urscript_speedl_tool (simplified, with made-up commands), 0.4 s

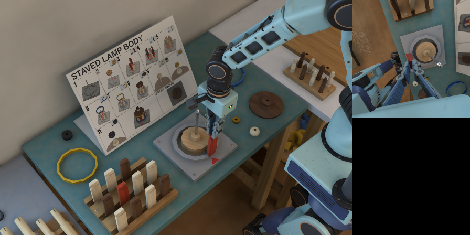R 122 1067 795, 0 100 0, -67 0 74, 9. Base. Camera 2028, 1 78 62, 100 -1 0

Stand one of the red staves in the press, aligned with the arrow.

speedl(in_tool([-0.002, 0.007, 0.003, 0.00, 0.00, -0.01]), a=5)
rq_move(255)
set_base([0.000, 0.000, 0.000])
